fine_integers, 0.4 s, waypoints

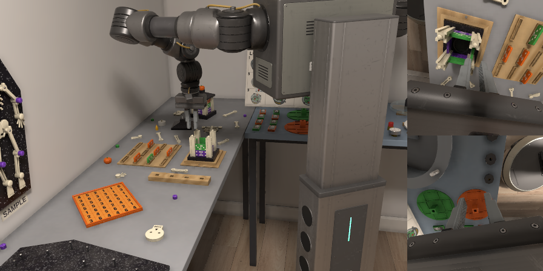R 463 -341 189, 0 1 -100, -95 30 0, 34. L 385 322 141, 1 0 -100, 50 87 1, 16. Base. Camera -998 624 655, 90 -22 -37, -26 -96 -5
46314,-34084,18927,-18587,25260,55,3438,38499,32151,14051,8097,30291,70,1623,0,0,0

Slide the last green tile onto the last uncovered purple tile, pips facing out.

46343,-34009,18942,-18591,25266,45,3438,39841,44082,9214,8095,30319,52,1623,13,0,-5
